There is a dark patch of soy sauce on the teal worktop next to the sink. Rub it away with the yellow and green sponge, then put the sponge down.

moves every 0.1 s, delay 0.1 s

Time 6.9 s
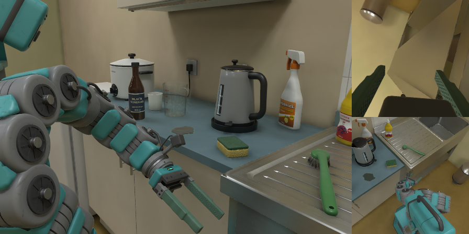C516 R521588373567543439557523579080e446522376

hold
R496499500502500501500
R490499503505501504500
R481497506509503507500e499491482
R473496510514504509500e488491479
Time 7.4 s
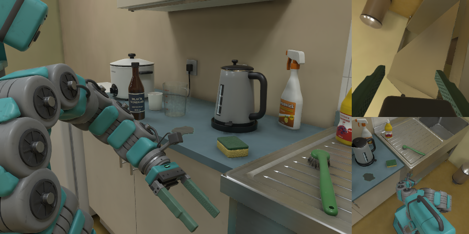C516 R516587374563551442558520579080e446520371

R468493514518504511500e481491479
R467491518520505512500e480490481
R473488522521505512500e490487484
R482485524522506510500e494487487
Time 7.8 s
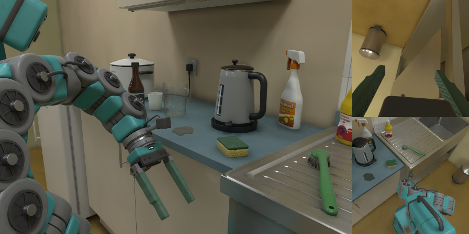C516 R502583382549576457561506579080e439515362

R493481526523507509500e502486490
R503476528523508508500
R513474528523509507500
R520473528522510507500
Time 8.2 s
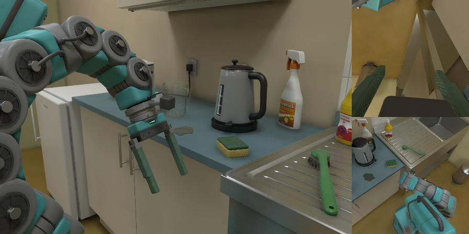C516 R502573394535592482570488570080e445508357

R526472528522511507500
R532473528521512508500
R536477528520512510500
R540483529519512511500
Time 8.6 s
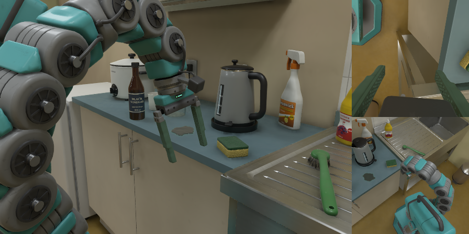C516 R515561406521598507583479551080e463504356

R542488528517512512500
R544493528516512514500
R542498527515511514500
R539502524513510512500
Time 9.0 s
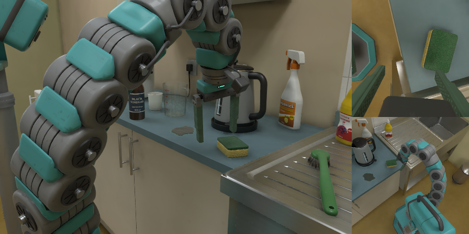C516 R533557418503596529594487531080e487506360

R531503519511509509500
R522503514509507506500
R512503508505504503500
R504502503502502500500
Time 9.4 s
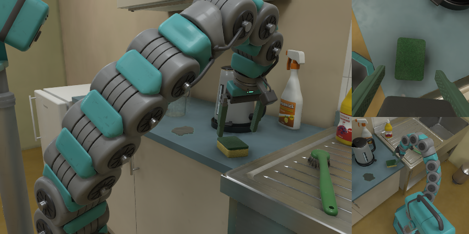C516 R543558425497591541598494520080e499510362

hold
hold
R501501501500500500500
R499505503
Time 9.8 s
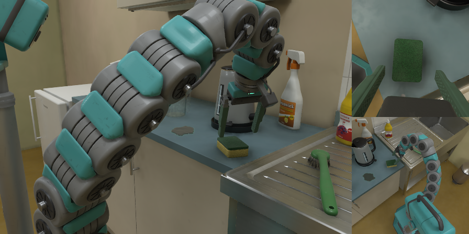C516 R543559425498591541598494520080e498510361

R497511507
R496517510
R496521512
R497519510
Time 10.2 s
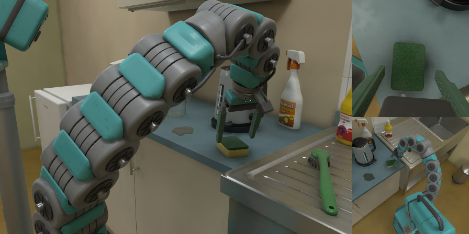C516 R542566429497591541598494520080e499512362

R498514507
R498507503
hold
hold
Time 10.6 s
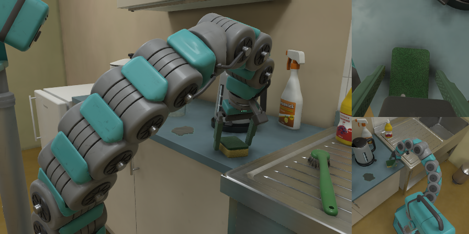C516 R541570431498591541598494520080e499513362

hold
hold
hold
hold
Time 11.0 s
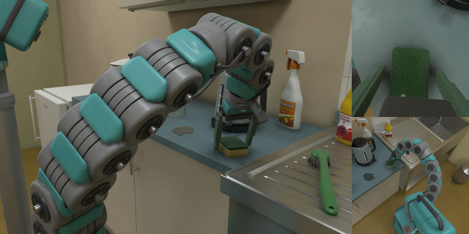C516 R541570431498591541598494520080e499513362

hold
R500499499
hold
hold
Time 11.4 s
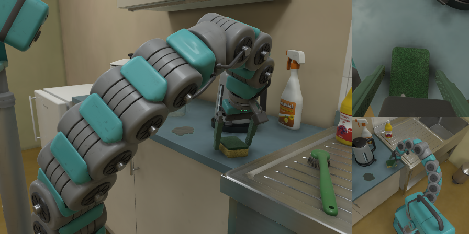C516 R541570431498591541598494520080e499513362

hold
R500500500500500500460
R500500500500500500460
R500500499500500500460
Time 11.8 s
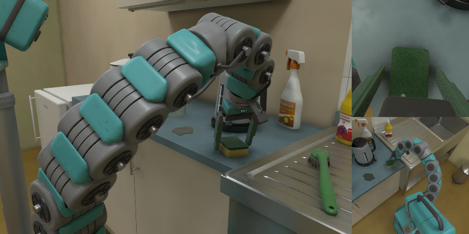C516 R541570431498591541598494520080e499513362

hold
hold
R500499500500500500460
R499499500500500500465
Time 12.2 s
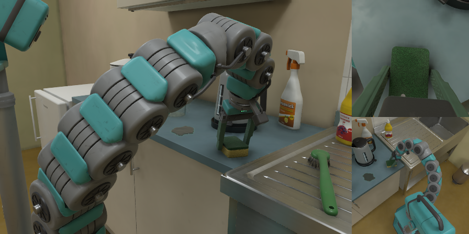C516 R542570431498591541598494520055e499513362

hold
hold
hold
R500500499500500500494
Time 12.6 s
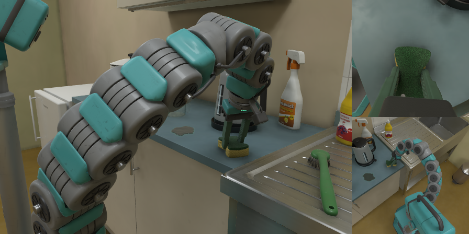C516 R541570431498591541598494520032e499513362

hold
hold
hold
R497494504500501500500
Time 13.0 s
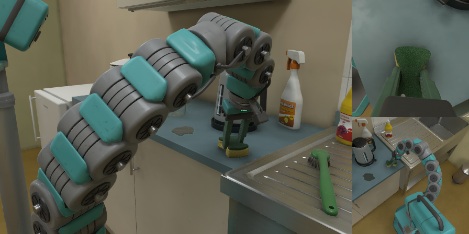C516 R541570431498591541598494520029e499513362

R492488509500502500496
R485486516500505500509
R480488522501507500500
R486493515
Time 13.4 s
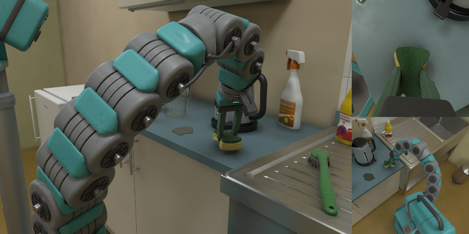C516 R536565438501591541599493513031e493509366

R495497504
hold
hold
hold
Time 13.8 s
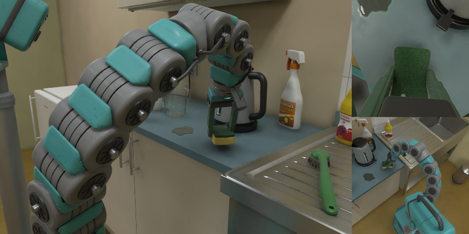C516 R534564439501591542599493512051e493509367

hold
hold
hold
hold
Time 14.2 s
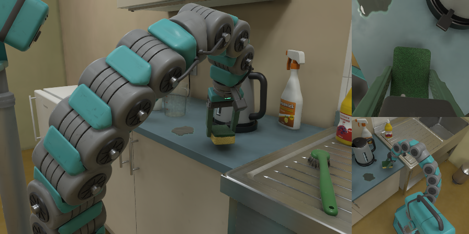C516 R534564439501591542599493512056e493509367

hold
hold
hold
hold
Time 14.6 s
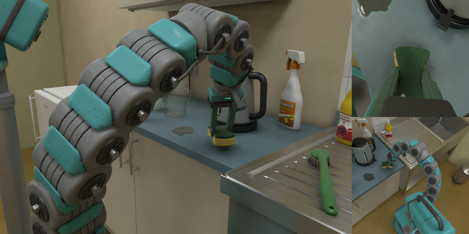C516 R534564439501591542599493512031e493509367

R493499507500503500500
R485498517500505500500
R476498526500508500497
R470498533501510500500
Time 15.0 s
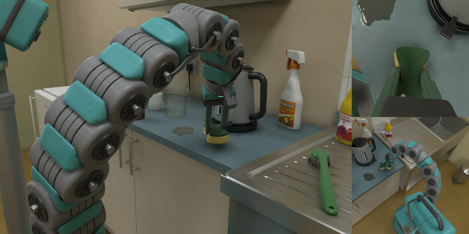C516 R528564446504591541600493505031e487507371

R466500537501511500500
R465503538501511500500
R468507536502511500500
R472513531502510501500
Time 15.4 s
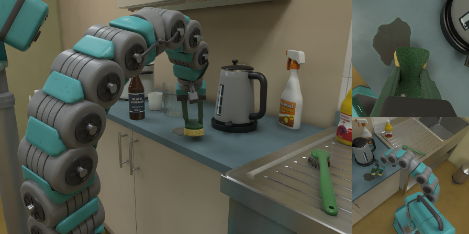C516 R514565463512591540599493488030e473504383

R481516520501507501500
R490516510
R497509504
R499504501501500501500
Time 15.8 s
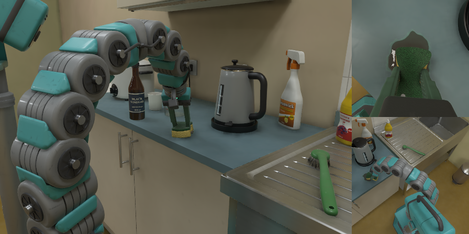C516 R509570468514590540598493481031e467506388

hold
hold
R508503501
R516503503
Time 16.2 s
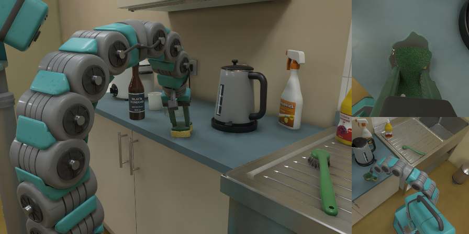C516 R509571469514590541598493481031e468506388

R522502511
R522502520
R510502527
R493502528
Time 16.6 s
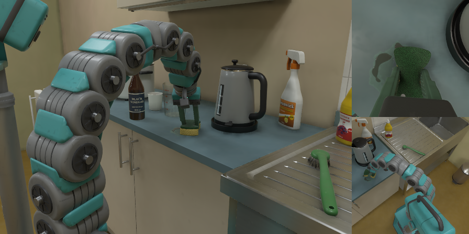C516 R516571476513591540598494481031e475506396

R477501520
R468501509
R469501493
R476501480
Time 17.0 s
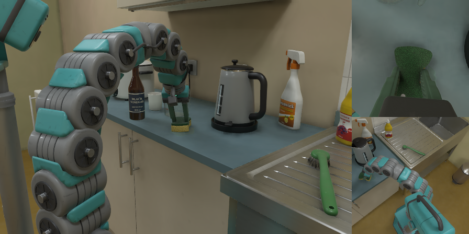C516 R505571481514590541598493481031e466506398

R492502472
R508501471
R523501478
R533502490
